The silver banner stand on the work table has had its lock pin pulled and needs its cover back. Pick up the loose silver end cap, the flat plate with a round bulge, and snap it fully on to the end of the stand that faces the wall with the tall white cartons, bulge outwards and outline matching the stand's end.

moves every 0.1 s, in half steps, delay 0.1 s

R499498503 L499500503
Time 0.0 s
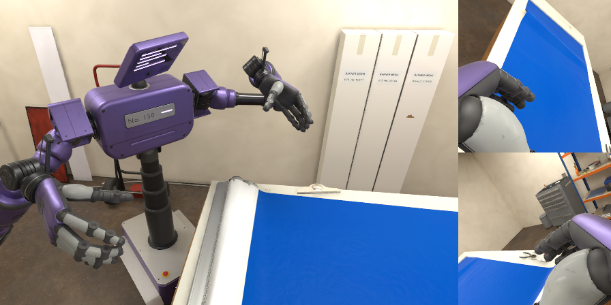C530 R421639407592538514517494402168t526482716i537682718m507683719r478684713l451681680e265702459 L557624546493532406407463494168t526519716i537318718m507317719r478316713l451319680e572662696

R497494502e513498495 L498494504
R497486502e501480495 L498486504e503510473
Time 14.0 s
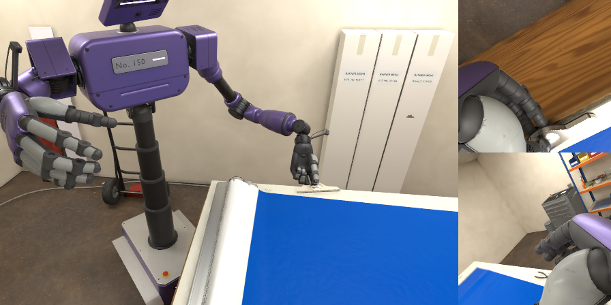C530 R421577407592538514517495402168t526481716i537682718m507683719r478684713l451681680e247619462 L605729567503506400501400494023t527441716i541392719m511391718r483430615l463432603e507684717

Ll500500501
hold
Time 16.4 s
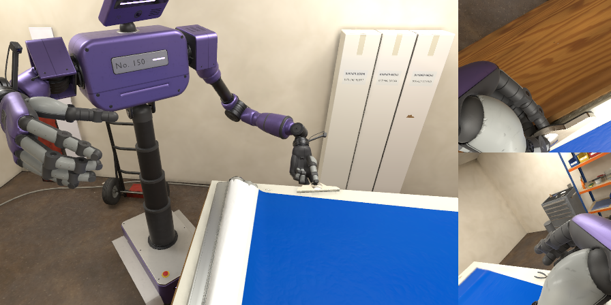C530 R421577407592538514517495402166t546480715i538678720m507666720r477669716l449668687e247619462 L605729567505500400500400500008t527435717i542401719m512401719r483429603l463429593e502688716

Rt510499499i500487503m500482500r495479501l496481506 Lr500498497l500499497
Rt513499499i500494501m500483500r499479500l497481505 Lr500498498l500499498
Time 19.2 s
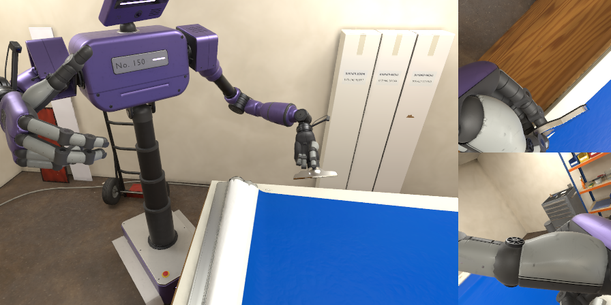C530 R420577407592538514517495402091t693507631i537624719m507624719r485545648l466559670e247619462 L603712579482503402477403501001t527431716i541403718m511403718r482425598l461427589e507679727

Rt508507485r500501494l505498495 L478466534499526475500
Rt508507485r500501494l505498495 L475466533498528473500
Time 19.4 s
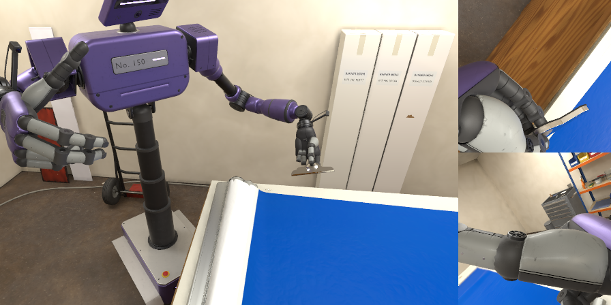C530 R420577407592538514517495402087t698511623i537624719m507624719r486546644l466558667e247619462 L601708583473506404468405503001t527431716i541403719m511403718r482425598l461427589e509677730

Rt507507485r500501494l504498495 L470468532498528473500
Rt507508485r499501494l505500496e525508487 L471474526500524477500
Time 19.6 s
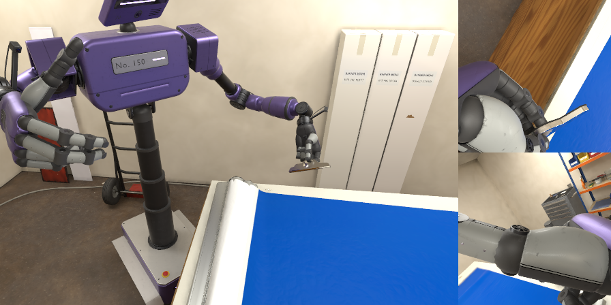C530 R420577407592538514517495402082t704516612i537624719m507624719r486547640l467555663e247619462 L598705586464509407459409507001t527431716i541403719m511403718r482425598l461427589e509674733

Rt505507487r499502495l508503497e514492489 L482486513
Rr500502495l508504498e507478489 L493496504
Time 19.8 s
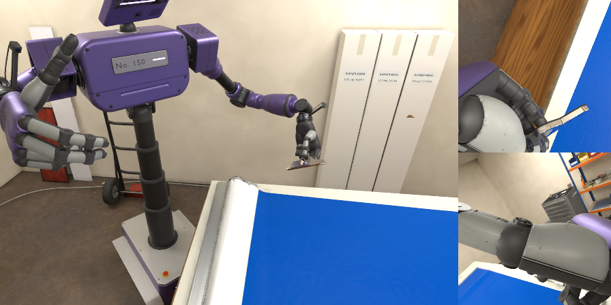C530 R420577408592538514517495402076t708521602i537624719m507624719r485547636l467552660e246618462 L594703589458513410452413509001t527431716i541403719m511403718r482425598l461427589e509672736

Rr500502495l508504498e506476490
Rr500502495l507505498e506478490
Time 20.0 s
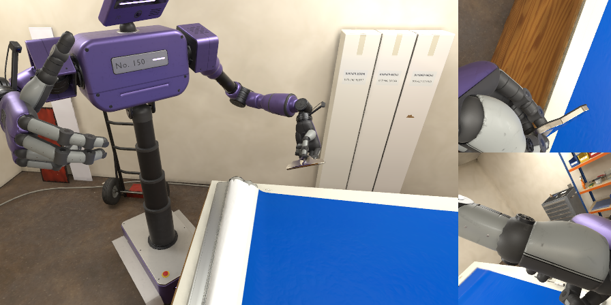C530 R421577407592538514517495402074t710523597i537624719m507624719r485549633l468551657e244614462 L594703589458513410452413509001t527431716i541403719m511403718r482425598l461427589e509672736

Rr499502495l507505499e506476490
Rr499503495l507505499e512482488
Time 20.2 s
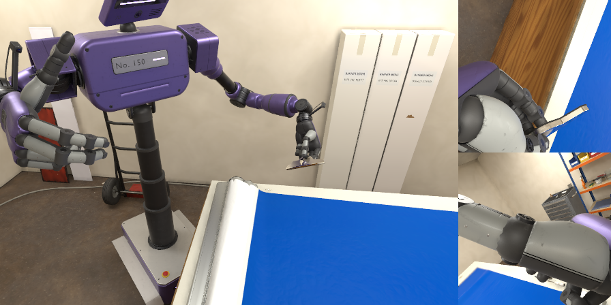C530 R421577407592538514517495402074t710524597i537624719m507624719r485550629l469551655e242610462 L594703589458512410453412510001t527431716i541403719m511403718r482425598l461427589e509672736

R495498503r499503495l507505498e512484488 L497496502499502498500
R505522509491496501500r500503495 L484488512501512490500
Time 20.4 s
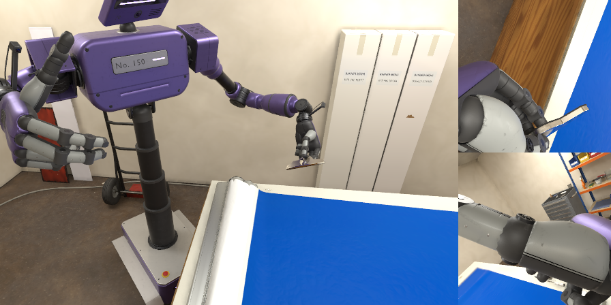C530 R420577407592538514517495402074t710524597i537624719m507624719r484552626l470551653e239606463 L594703589458512410453413510001t527431716i541403719m511403718r482425598l461427589e509672736

R515548514482490501500r500503495l507505498 L467480522501522478500
R520564518479486501500r500503495l507504498 L458472527501526474500
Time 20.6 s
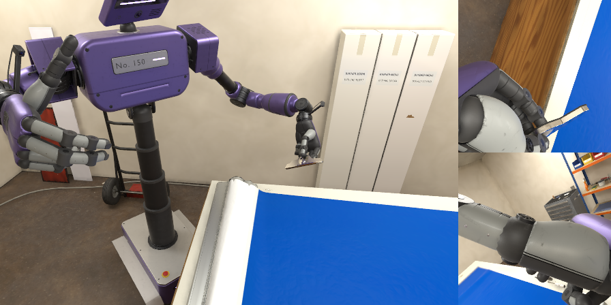C530 R422580408591539515520490403074t710524597i537624719m507624719r484554622l470551651e238604463 L592702591453515413449415513001t527431716i541403719m511403718r482425598l461427589e509672737

R519566517479486501500r499502496l506504498 L451474524501526474500
R519566517479488501500l506504498 L450478522497524472500
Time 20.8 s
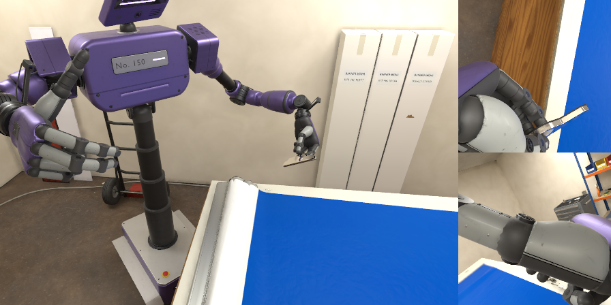C530 R424587410590541517526482405074t710524597i537624719m507624719r484557619l471550648e237606464 L587699594447521418442421517001t527431716i541403719m511403718r482425598l461427589e509670740

R523568519479488501500l506505498 L446480523494524471500
R524570521479488501500l506504498 L442482520492522470500
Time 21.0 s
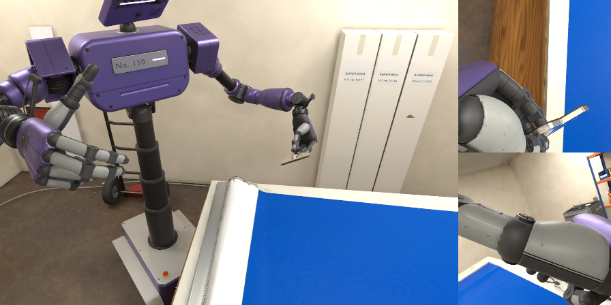C530 R427595412589543518531475408074t710524597i537624719m507624719r484557618l472550647e237608465 L581698596443528422434428522001t527431716i541403719m511403718r482425598l461427589e507668743

R521570520480488502500l506504498 L441482518490522471500t501479493
R520570518480488502500l506504497 L440486517490522471500
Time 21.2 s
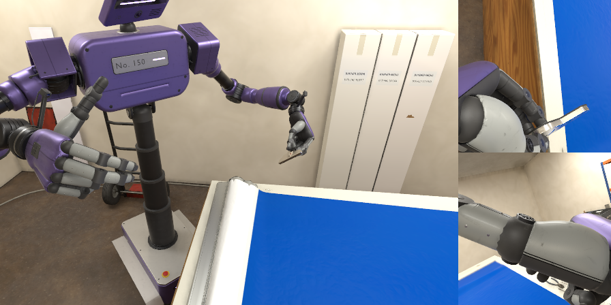C530 R430602414587545519536467413074t710524597i537624719m507624719r484558617l472551645e238611465 L575696599441533426428437529001t527431716i541403719m511403718r482425598l461427589e502669746

R520570518480488502500 L439488515490520471500
R521572520480490502500l506504497 L438490513490520471500
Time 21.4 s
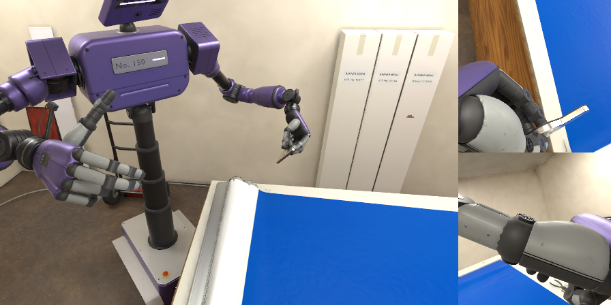C530 R432610416586547520541461418074t710524597i537624719m507624719r484558617l472551644e239613465 L569695601440539430423447536001t527431716i541404718m511403718r482425598l461427589e497670749

R521570520480490502500l506504497 L437490512490522471500
R521572520480488502500e540506477 L436492510490522471500
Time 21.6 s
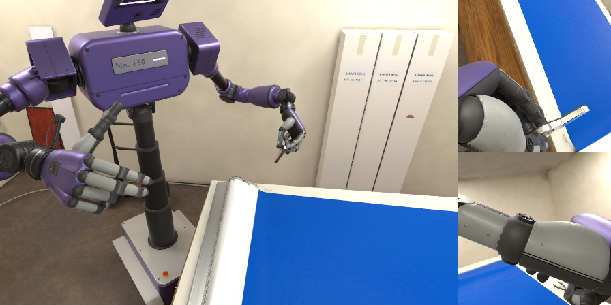C530 R435618418585549520545455423074t710524597i537624719m507624719r484558617l472551643e240615465 L563694602441544433420458543001t527431716i541404718m511403718r482425598l461427589e491671751

R524570521480488502500l506503497e541490471 L436494510490520471500
R521566520483490503500l506503496e542480468 L440496508489520474500
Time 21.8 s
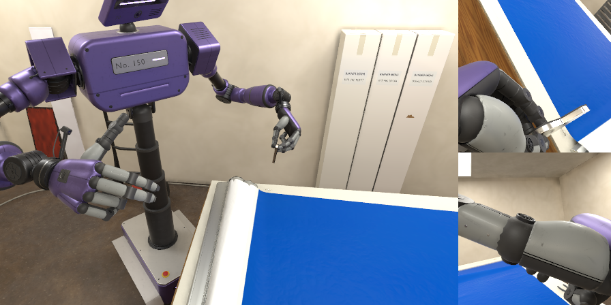C530 R438626419583551521549449429074t710524597i537624719m507624719r484558616l472551643e241615464 L556694603442550436419469550001t527431716i541404718m511403718r482425598l461427589e485672753

R518562522485490502500r500499501e543474467 L443498506491518477500
R516558519485492502500e543466463 L446500504492518479500
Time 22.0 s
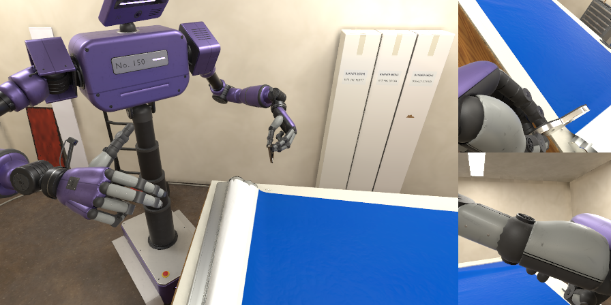C530 R440633422582553521552445435074t710524597i537624719m507624719r484558616l472551642e243613462 L550694604443554438420479556001t527431716i541404718m511403718r482425598l461427589e479673755

R516556516486492504500l506503496e550466463 L450502502492516479500
R515556514485492506500e551472465 L451502499491516477500
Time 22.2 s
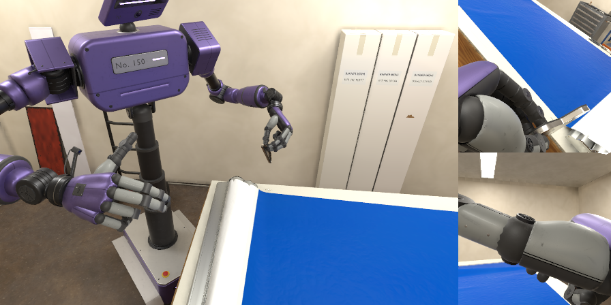C530 R442640423581554521555441441074t710524597i537624719m507624719r484558616l472551642e246610460 L545694604445559441422488561001t527431716i541404718m511403718r482425598l461427589e474673756

R517560518484492505500e560482464 L446502499492518475500
R521566520483490503500l506503496e563490465 L441504498491520473500
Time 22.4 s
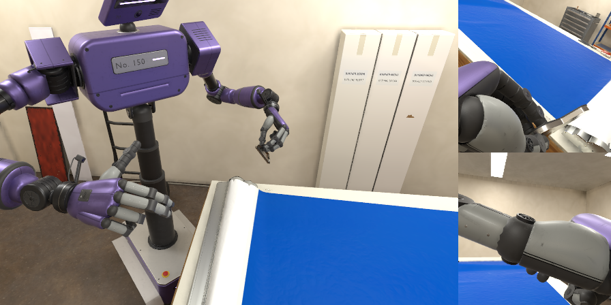C530 R444646424580556520557438447074t710524597i537624719m507624719r484559616l472552641e248607458 L540695604448562442424497565001t527431716i541404718m511403718r482425598l461427589e469674756

R522570517481490504500e565502469 L440508496491520473500
R521572520482490506500 L440510493493520472500
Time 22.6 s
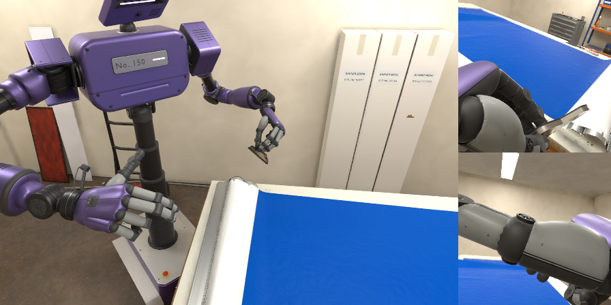C530 R446654425579558520560434454074t710524597i537624719m507624719r484559616l472552641e252607455 L533696604451567444430508571001t527431716i541404718m511403718r482425598l461427589e464674757

R521570520481490504500l506503496 L444510491492520470500
R521572520481490504500 L446514490490520471500
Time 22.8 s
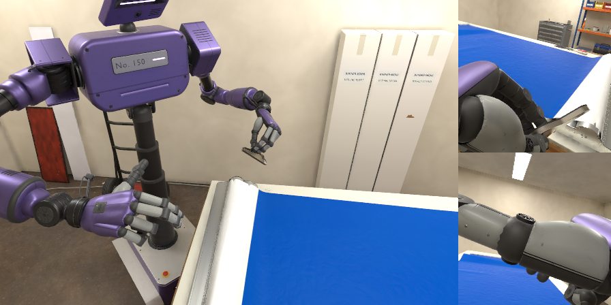C530 R448662427578560519562432461074t710524597i537624719m507624719r484559616l472552641e256608454 L528697603456572446437518575001t527431716i541404718m511403718r482425598l461427589e459675757

R521572520481490504500 L448516487491518473500
R521572520484488505500l506503496 L451518485493518472500
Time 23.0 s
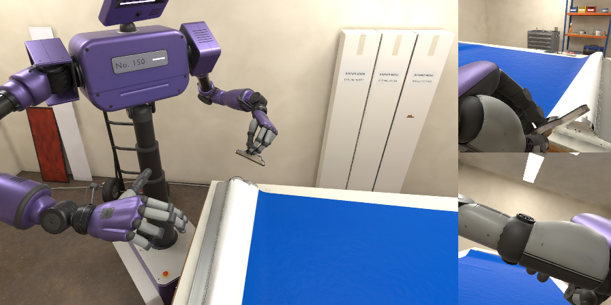C530 R451670429576562518564430469074t710524597i537624719m507624719r484559616l472552641e261610452 L522699601461575447445527579001t527431717i541404718m511403718r482425598l461427589e454675757

R520570518483490503500 L452518482493520472500
R519570517483490503500 L456520480490520471500
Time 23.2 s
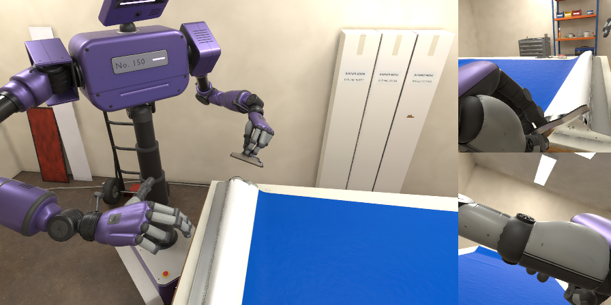C530 R453678430575564517566429477074t710524597i537624719m507624719r484559616l472552640e265612451 L518702599467578447454535582001t527431717i541404718m511403718r482425598l461427589e450675757

R518572519482490506500l506503496 L461524477490520471500
R519570517481490504500 L462526476492518470500
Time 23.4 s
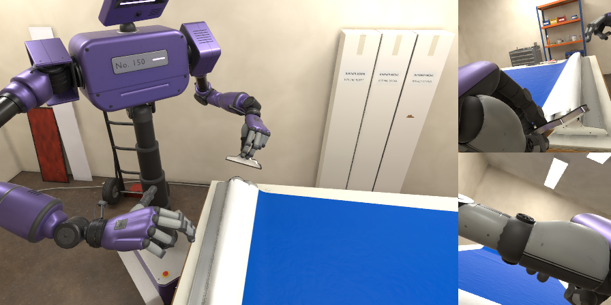C530 R455686432574565516567427485074t710524597i537624719m507624719r484559616l472552640e270614450 L513704597472580447465543583001t527431717i541404718m511403718r482425598l461427589e448676757

R520572518483490503500e572522488 L467528471493518472500
R520572518483490503500 L470530469493518472500
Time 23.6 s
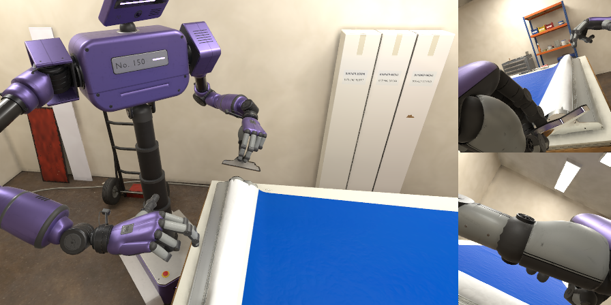C530 R457695433573567514568427493074t710524597i537624719m507624719r484559616l472552640e275617449 L510707593479582447476548584001t527431717i541404718m511403718r482425598l461427589e446676756

R519570517483492503500 L475532466492520470500
R517568518484492505500 L480532466491518473500
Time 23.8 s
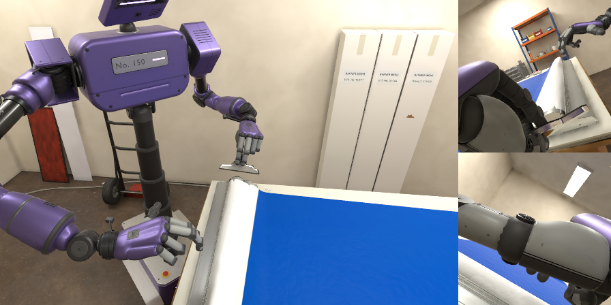C530 R460702435572568513569427501074t710524597i537624719m507624719r484559616l472552640e280619448 L507711589485583446488552584001t527431717i541404718m511403718r482425598l461427589e446678754

R510544513489496504500 L487520478494512482500
hold
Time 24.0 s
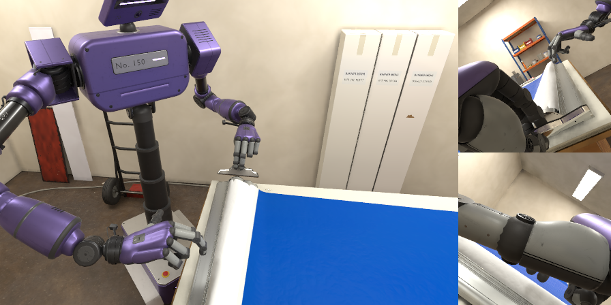C530 R462710437571569512569428508074t710524597i537624719m507624719r484559616l472552640e285623448 L506714585489583445499555583001t527431717i541404718m511403718r482425598l461427589e447680752

R497496502
R496494505501500502500 Lt500481493i498510497m499511495
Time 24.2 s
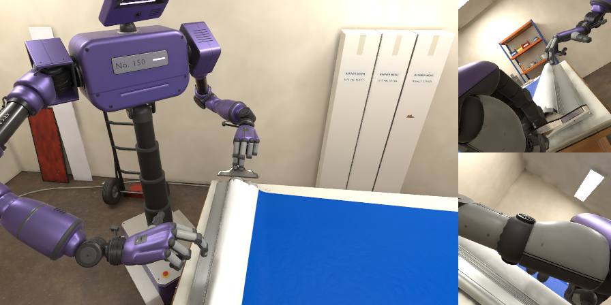C530 R462710436571570511569428508074t710524597i537624719m507624719r484559616l472552640e286624448 L506714585490583445501555583001t527431717i541404718m511403718r482425598l461427589e447680752

Lt499487496i499506498m499508496
hold
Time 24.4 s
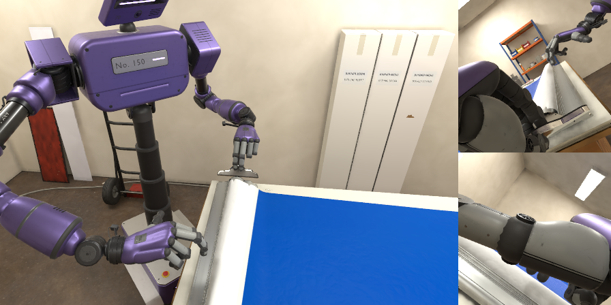C530 R462710437570570511570429508074t710524597i537624719m507624719r484559616l472552640e286623448 L506714585490583445501556583001t526431717i541404719m511403718r482425598l461427589e447680752

hold
hold
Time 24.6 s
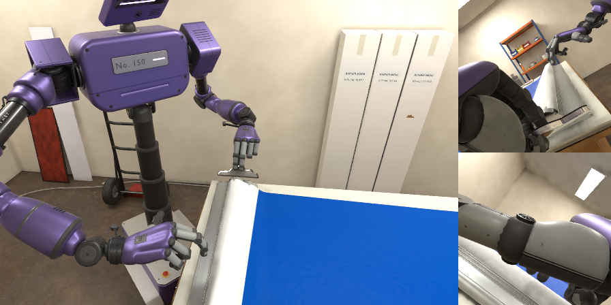C530 R462710436570570511570429508074t710524597i537624719m507624719r484559616l472552640e286623448 L506715585490583445500556583002t526432717i541404719m511404718r482425598l461427589e447680752

R499498503 L498500504
hold
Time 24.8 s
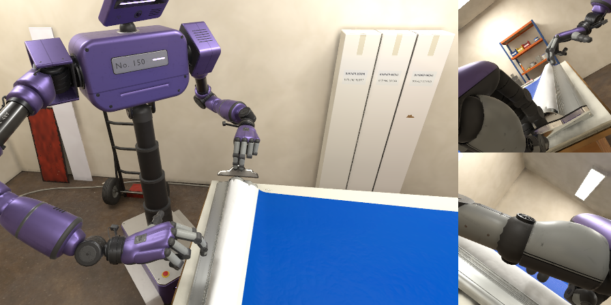C530 R462710437570570511570429508074t710524597i537624719m507624719r484559616l472552640e286623448 L506714585490583445500556583002t526432717i541404718m511404718r482425598l461427589e447680752

hold
hold
hold
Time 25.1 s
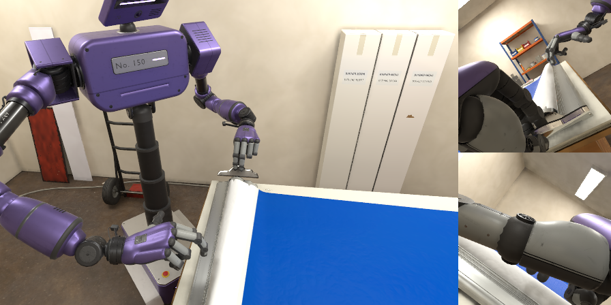C530 R462710436570570511570429508074t710524597i537624719m507624719r484559616l472552640e286623448 L506715585490583445500556583002t526432717i541404718m511404718r482425598l461427589e447680752

R503510505497498499500 L497506495497504495500
R505522509494496501500 L496512489497506490500
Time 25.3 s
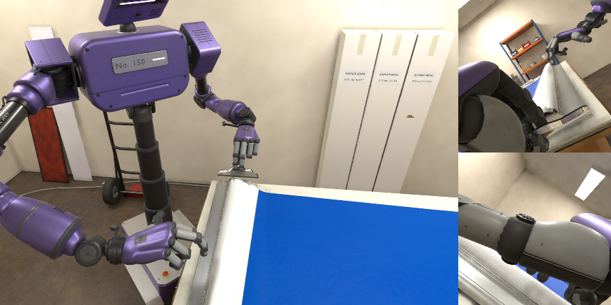C530 R462710436570570511570429508074t710524597i537624719m507624719r484559616l472552640e286623448 L506715585490583445501556583002t526432717i541404718m511404718r482425598l461427589e447680752

R504518507496498500500 L495510491498504492500t500484495i499507498
Lt501482493i499508497m499509496
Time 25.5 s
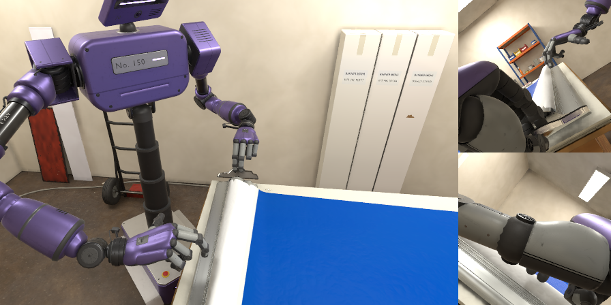C530 R463713437570571511570429511074t710524597i537624719m507624719r484559616l472552640e288624448 L505716583492582444505557582002t526432717i541404718m511404718r482425598l461427589e448681751

Lt501479492i498509496m499510495
R497496502 Lt501480493i498508497
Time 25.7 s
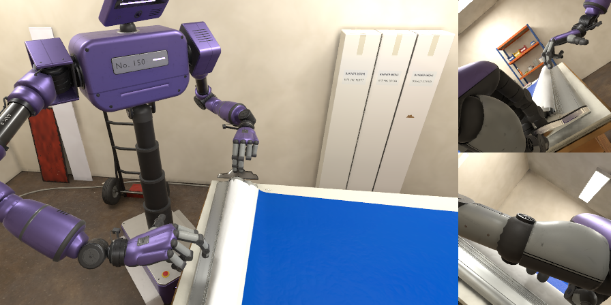C530 R463713437570570511570429511074t710524597i537624719m507624719r484559616l472552640e288625448 L505716583492582444506557582001t526432717i541405718m510404718r482425598l461427589e448681751

R499500503 Lt500486496i499505498m500507497
hold
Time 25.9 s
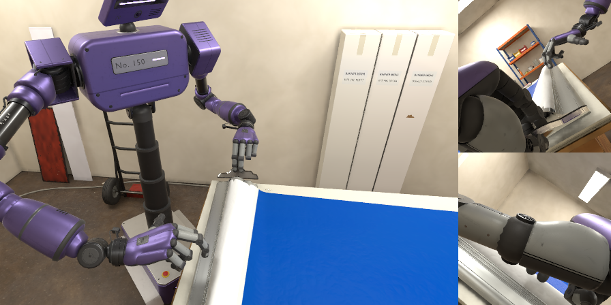C530 R463713437570571510570429511074t710524597i537624719m507624719r484559616l472552640e288624448 L505716583492582444506557582001t526432716i541404718m510404717r482425598l461427589e447681751

R499500503 L498498501i499506498
R499500503 L500500500
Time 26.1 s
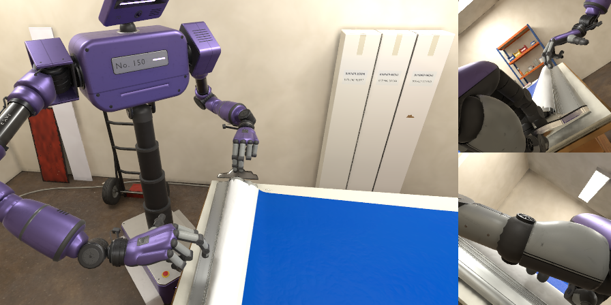C530 R463714437570571510570429511074t710524597i537624719m507624719r484559616l472552640e288625448 L505716583492582444506557582002t526432717i541404718m511404718r482425598l461427589e448681751

hold
L499500503
